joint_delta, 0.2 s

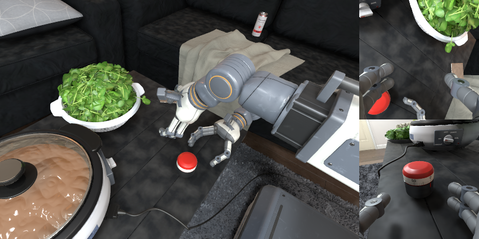R joints 3 56 90 82 -72 -30, 531 34 43, 24 93 -29, 97 -25 -1, 83, tips 0 -51 146, 12 49 147, -12 49 147. L joints -4 90 25 7 -56 129, 630 106 194, 55 -13 -82, 47 -76 44, 73, tips 0 46 146, 12 -44 147, -12 -44 147. Torso joints 338. Camera 410 446 585, 34 -62 -70, -81 -57 12

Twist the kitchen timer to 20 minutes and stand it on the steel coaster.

R489498503506509499501t500500500i500500500m500500500 L500500500500500500499t500500500i500500500m500500500
